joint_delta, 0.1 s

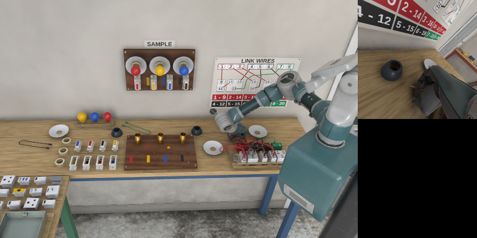R joints 87 28 -125 85 -112 91 -20, 543 -231 849, 6 -11 -99, -7 -99 10, 0, tips 17 38 104, 19 52 106, 6 43 71, -10 40 63, -21 40 56. Torso joints 753. Base. Camera -174 772 1916, 59 -51 -63, -63 -77 3

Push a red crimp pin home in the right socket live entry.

R504502501505502503499501t504524483i505478482m500500498r500500497l500501498 B500500500
